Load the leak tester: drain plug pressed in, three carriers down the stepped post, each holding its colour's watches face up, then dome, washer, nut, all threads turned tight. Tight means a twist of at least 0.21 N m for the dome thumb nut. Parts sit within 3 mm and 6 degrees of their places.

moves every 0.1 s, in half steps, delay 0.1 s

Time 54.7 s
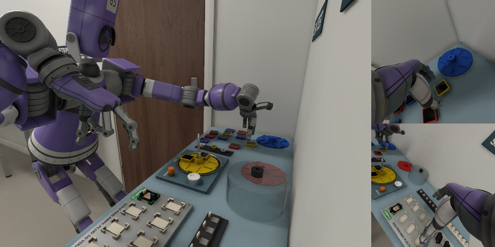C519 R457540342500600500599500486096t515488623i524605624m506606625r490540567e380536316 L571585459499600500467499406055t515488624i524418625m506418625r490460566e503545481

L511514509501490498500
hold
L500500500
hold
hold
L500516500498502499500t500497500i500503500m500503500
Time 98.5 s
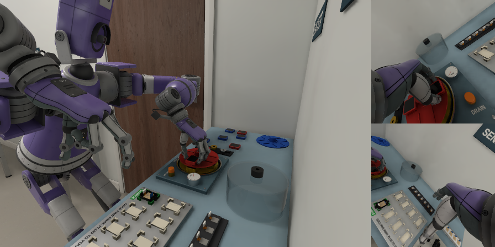C519 R459540326500600500599500486096t515488623i524605624m506606625r490540567e382536299 L504583404499600500411499546037t515480625i524428625m506428625r490457556e502531488

L505456507500506500500t500508500i500492500m500492500r500501504
L513444516500514500500t500508500i500492500m500492500r500502506
L533458536500532500500r500502507
L553480555500552500500r500501505
L564494567500560500500r500500504
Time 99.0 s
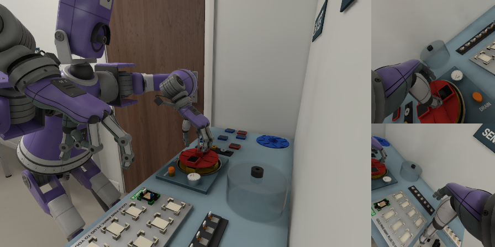C519 R459540326500600500599500486096t515488623i524605624m506606625r490540567e382536299 L509572409500600501421499561055t515488625i524419625m506418625r490460563e496526503

L569498573500564500500
L566500571500562500500
L568500569500562500500
L568500569500564500500
L568502569500564500500e507494495
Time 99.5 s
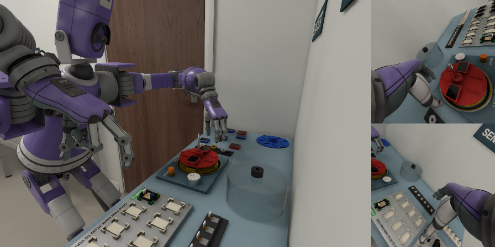C519 R459540326500600500599500486096t515488623i524605624m506606625r490540567e382536299 L527571429499600501469499595055t515489625i524418625m506418625r490459565e486527516

L568508569498566499500e522498476
L571520572500568497500
L568546569501566498500
L566566568500564500500
L552566554500552500500
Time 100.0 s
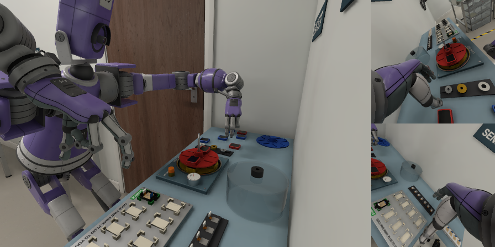C519 R459540326500600500599500486096t515488623i524605624m506606625r490540567e382536299 L546578448500600499530501595055t515489625i524418625m506418625r490459565e495530504

L532548533501532498500
L516528518504518498500
hold
hold
hold
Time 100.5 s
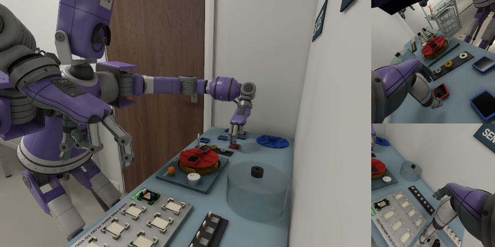C519 R459540326500600500599500486096t515488623i524605624m506606625r490540567e382536299 L552587455500600500550500587055t515489625i524418625m506418625r490459565e499533496

hold
L500500500500500500500
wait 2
L500518500t500496500i500505500m500505500
L500534500
L500538500i500505500m500505500
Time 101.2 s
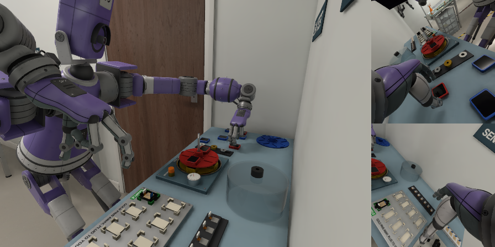C519 R459540326500600500599500486096t515488623i524605624m506606625r490540567e382536299 L552590455500600500550500587051t515487625i524421626m506421625r490459565e499533496

L500530500t499496500i500505500m500505500
L500518500t499496500i500505500m500505500
Lt500495500i500506500m500505500
Lt500494500i500506500m500505500
Lt500494499i500506500m500505500
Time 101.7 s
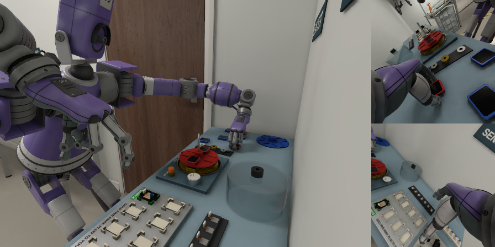C519 R459540326500600500599500486096t515488623i524605624m506606625r490540567e382536299 L552595455500600500550500587036t515481625i524430626m506429626r490459565e499536495

Lt500499499i500501500m500502500
L500498500t501493498i499503499m500503499
L498490499t501487498i499506499m500505498r500500497
L493474492t501482497i499508498m500507497
L475448467t501484497r500500497e493472522
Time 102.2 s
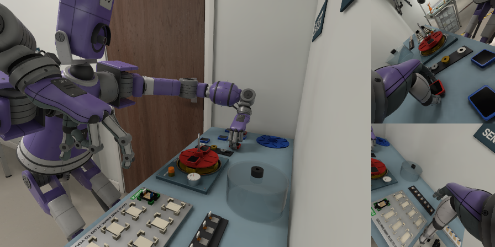C519 R459540326500600500599500486096t515488623i524605624m506606625r490540567e382536299 L552592454500600500550500587033t515479624i524431626m506431625r490459563e499535496

L456428439500498500500t501484497i499509498r500500497
L438434414i499508498m500507498
L427456399500496500500r500500497
L422478389e500494500
L419492389499498502500r500499497e508492486
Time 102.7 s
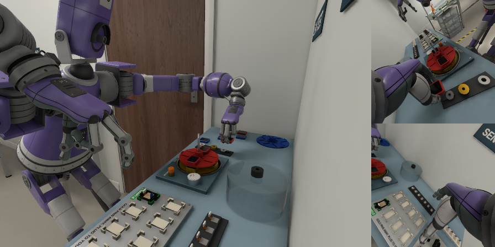C519 R459540326500600500599500486096t515488623i524605624m506606625r490540567e382536299 L535579431501600501548499588033t515479625i524431626m506431625r490459559e497530500

L424500396499498502500
L432502405499496502500
L451508430r500499499
L473512460
L488510483
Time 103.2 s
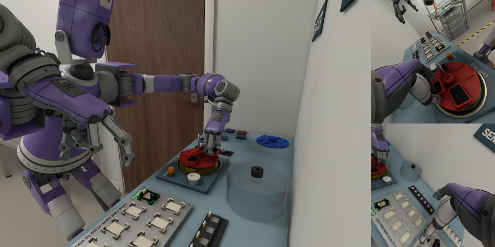C519 R459540326500600500599500486096t515488623i524605624m506606625r490540567e382536299 L520580409500600501546499589033t515479625i524431626m506431625r490458557e500530494

hold
hold
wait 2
L500506497
L498512496
L498514496
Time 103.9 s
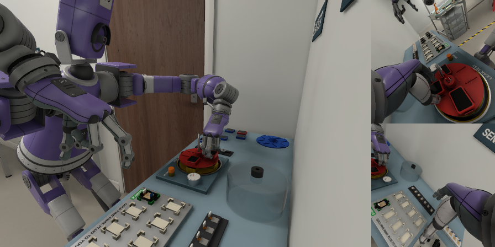C519 R459540326500600500599500486096t515488623i524605624m506606625r490540567e382536299 L519581408500600500546500589033t515479625i524431626m506431625r490458556e500531493

L501512498
L502508501
L500506503497498500500
hold
L500500500500498500500
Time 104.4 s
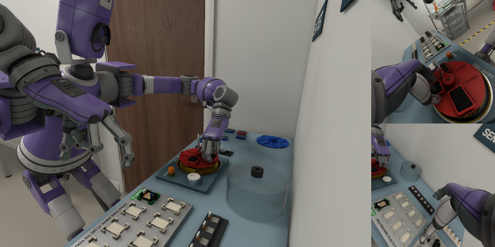C519 R459540326500600500599500486096t515488623i524605624m506606625r490540567e382536299 L519584408500600499545501589033t515479625i524431626m506431625r490458556e500532494

hold
hold
Lt502488498i499506499m500506499
L500498500t501496500i500502500m500502500
Lt500501500i500499500m500499500
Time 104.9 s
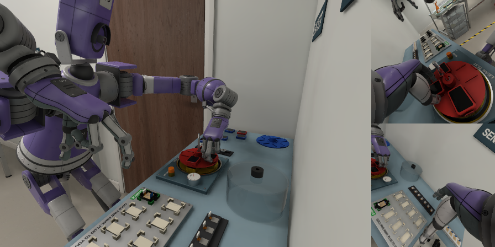C519 R459540326500600500599500486096t515488623i524605624m506606625r490540567e382536299 L519584408500600499545501589034t515479625i524431626m507431626r490458556e500532494

L500496500i500499500
L500488500t500501500i500498500m500498500
L500480503500498500500t500502500i500498500m500497500
L505480509500492500500t500505500i500493500m500494500r500501501
L511486519500482500500t500508500i500489500m500490500r500501505e491486521
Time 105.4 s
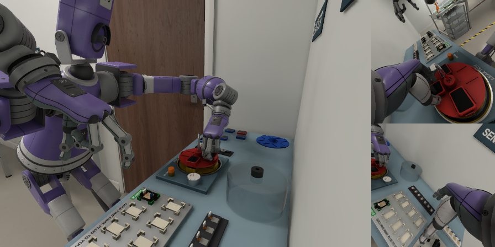C519 R459540326500600500599500486096t515488623i524605624m506606625r490540567e382536299 L519580409500600499544501590040t515482625i524428626m507427626r490458556e500531495

L521492537500464500500t500506500r500501505e479486542
L533498555500446500500r500501506e467488561
L538500564500438500500i499499500r500501505
L537498566500436500500
L537500566500436500500t500499500r500500502
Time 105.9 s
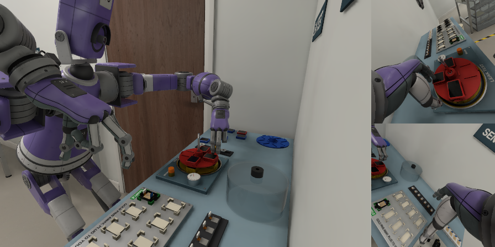C519 R459540326500600500599500486096t515488623i524605624m506606625r490540567e382536299 L527579421500600500501500600056t515489625i524418626m507418626r490460565e491528510

L538502564500436500500
L540500565500434500500
L538500564500436500500
L538500564500436500500
L538500564500436500500
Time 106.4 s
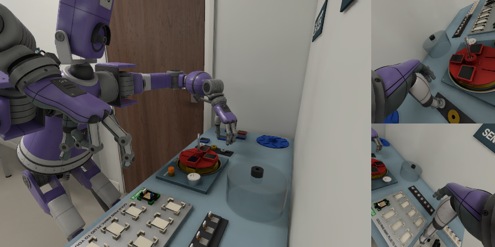C519 R459540326500600500599500486096t515488623i524605624m506606625r490540567e382536299 L537579439500600500443500582055t515488625i523418626m507418626r490460566e480527521

L538500564500436500500
L538500564500436500500
L539500567500434500500
L538500564502436501500
L538500564502436501500
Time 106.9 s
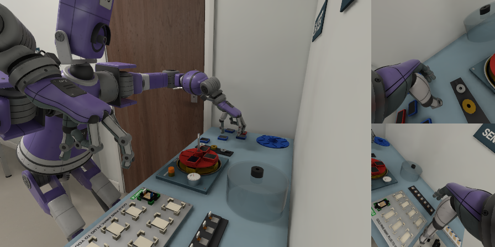C519 R459540326500600500599500486096t515488623i524605624m506606625r490540567e382536299 L548579458500600499406500535055t515488625i523418626m507418626r490460566e477527524

L540500565500434500500
L538500564500434500500
L538500564500436500500e518498487
L538500564501436498500e524492483
L538500564501436498500e526494477
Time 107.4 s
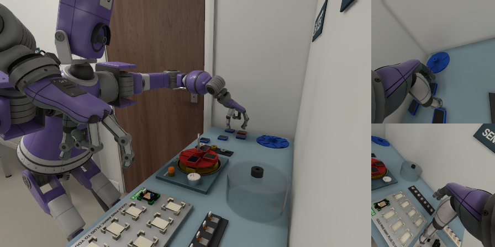C519 R459540326500600500599500486096t515488623i524605624m506606625r490540567e382536299 L559579476500600499404500474055t515488625i523418626m507418626r490460566e480526521

L538500564502434501500e532502469
L540506562502436501500
L538522561500440500500
L533536555500444500500
L523538539501460498500
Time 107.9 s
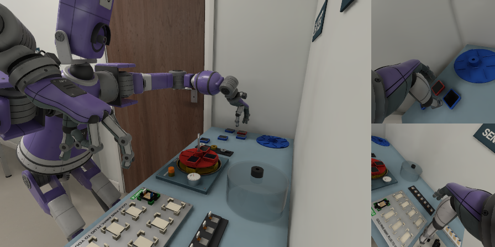C519 R459540326500600500599500486096t515488623i524605624m506606625r490540567e382536299 L569582493500600499436499423055t515488625i523418626m507418626r490460566e489528512

L512528520501480498500
L505516509500490500500
hold
hold
hold
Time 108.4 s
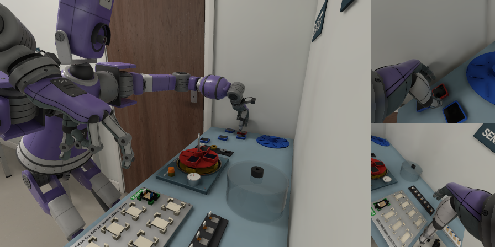C519 R459540326500600500599500486096t515488623i524605624m506606625r490540567e382536299 L572587498500600499449499414055t515488625i523418626m507418626r490460566e491530510

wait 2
Le500510500
Le497524500
Le498528499
Le498526499
Le500526497
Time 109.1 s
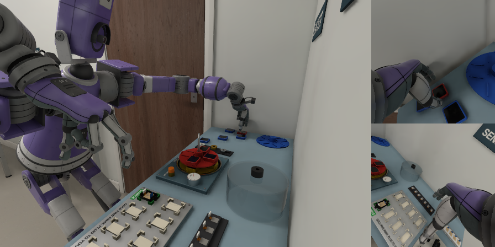C519 R459540326500600500599500486096t515488623i524605624m506606625r490540567e382536299 L572587498500600499449499414055t515488625i523418626m507418626r490460566e490535510

Le498528496
Le499528494
Le497530495
Le499532492
Le499534489
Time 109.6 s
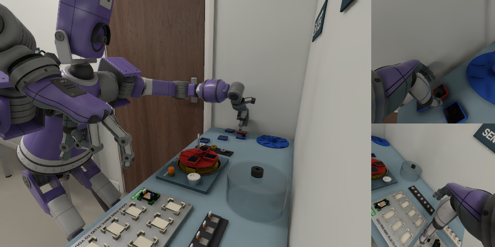C519 R459540326500600500599500486096t515488623i524605624m506606625r490540567e382536299 L572587498500600499448499414055t515488625i523418626m507418626r490460566e490543508

Le500534487
Le498536486
Le499540482
L501500498e500538477
Le500538474
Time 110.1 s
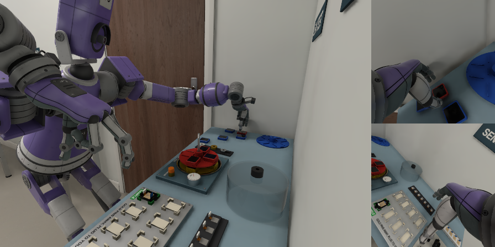C519 R459540326500600500599500486096t515488623i524605624m506606625r490540567e382536299 L572587498500600499448499414055t515488625i523418626m507418626r490460566e489553504

L500500500e499530479
Le499514489
L500500500
hold
hold
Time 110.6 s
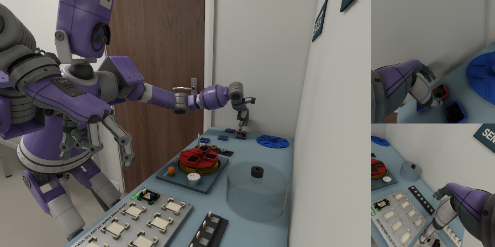C519 R459540326500600500599500486096t515488623i524605624m506606625r490540567e382536300 L572587498500600499448499414055t515488625i523418626m507418626r490460566e489557501

L500516500503500500500m500502500
L498532499t500496500i500504500m500506500
L498538499
L500532500t500496499i500505499m500506499
L500518500t500496500i500505500m500506500
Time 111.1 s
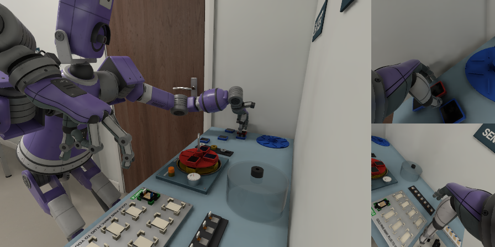C519 R459540326500600500599500486096t515488623i524605624m506606625r490540567e382536300 L571594498500600500448500414047t515485625i523421626m507423626r490460566e488560501

Lt500496500i500505500m500505500
Lt500496500i500505500m500505500
Lt500495500i500506500m500506500
Lt500495500i500506500m500503500
L500498500500502500500t500501500i500506500m500500499
